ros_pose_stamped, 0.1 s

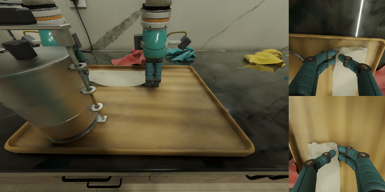R 458 -24 877, 10 -1 -100, -100 0 -10, 4, tips 0 -12 144, 12 10 146, -12 10 146. L 463 199 878, 9 -1 -100, 100 -1 9, 5, tips 0 12 144, 12 -10 146, -12 -10 145. Base. Head 0 42. Camera 192 0 1051, 74 0 -67, 0 -100 0
right_pose: {position: {x: 0.4577, y: -0.0237, z: 0.8768}, orientation: {x: -0.706, y: 0.707, z: -0.037, w: 0.031}}
right_gripper: {position: 0.0045}
right_thumb: {thumb_x: 0.0000, thumb_y: -0.0116, thumb_z: 0.1445}
right_index: {index_x: 0.0115, index_y: 0.0100, index_z: 0.1458}
right_middle: {middle_x: -0.0115, middle_y: 0.0099, middle_z: 0.1459}
left_pose: {position: {x: 0.4628, y: 0.1994, z: 0.8781}, orientation: {x: 0.709, y: 0.703, z: 0.028, w: 0.037}}
left_gripper: {position: 0.0050}
left_thumb: {thumb_x: 0.0000, thumb_y: 0.0121, thumb_z: 0.1442}
left_index: {index_x: 0.0115, index_y: -0.0104, index_z: 0.1455}
left_middle: {middle_x: -0.0115, middle_y: -0.0097, middle_z: 0.1454}
base: {forward: 0.0000, left: 0.0000, turn_left: 0.000}
head: {pan: -0.001, tilt: 0.734}

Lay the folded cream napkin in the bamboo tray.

right_pose: {position: {x: 0.4556, y: -0.0238, z: 0.8778}, orientation: {x: -0.703, y: 0.710, z: -0.034, w: 0.028}}
right_gripper: {position: 0.0225}
right_thumb: {thumb_x: 0.0000, thumb_y: -0.0196, thumb_z: 0.1455}
right_index: {index_x: 0.0115, index_y: 0.0190, index_z: 0.1468}
right_middle: {middle_x: -0.0115, middle_y: 0.0189, middle_z: 0.1469}
left_pose: {position: {x: 0.4608, y: 0.1994, z: 0.8781}, orientation: {x: 0.709, y: 0.703, z: 0.029, w: 0.038}}
left_gripper: {position: 0.0225}
left_thumb: {thumb_x: 0.0000, thumb_y: 0.0201, thumb_z: 0.1452}
left_index: {index_x: 0.0115, index_y: -0.0202, index_z: 0.1464}
left_middle: {middle_x: -0.0115, middle_y: -0.0187, middle_z: 0.1464}
base: {forward: 0.0001, left: -0.0001, turn_left: 0.000}
